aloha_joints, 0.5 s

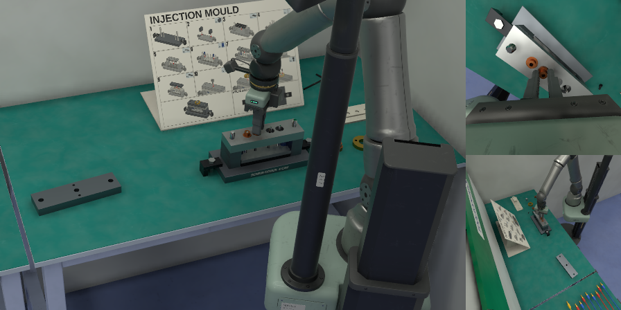R joints -28 18 16 120 -7 43 -28, 357 281 112, 0 0 -100, 97 -25 0, 14. Torso joints 470. Base. Camera -1151 245 1173, 79 5 -61, 11 -99 7
[-0.482, 0.311, 0.278, 2.087, -0.122, 0.753, -0.480, 0.12, 0.470, 0.000, 0.000, 0.000]

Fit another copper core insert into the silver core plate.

[-0.333, 0.334, 0.447, 2.079, -0.200, 0.765, -1.229, 0.12, 0.470, 0.000, 0.000, 0.000]
